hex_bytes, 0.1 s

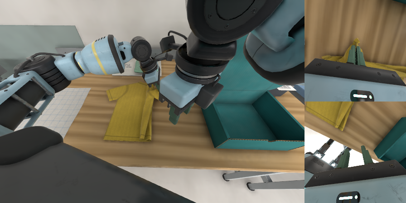R 69 218 144, 0 100 1, 76 -1 65, 36. L 43 354 374, 41 91 -4, -8 -1 -100, 3. Base. Head 20 50. Camera 401, 0 77 64, 100 0 0

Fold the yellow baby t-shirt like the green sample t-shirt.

800800800800800800ACB8608058697FE7CF802FC6800800800800800
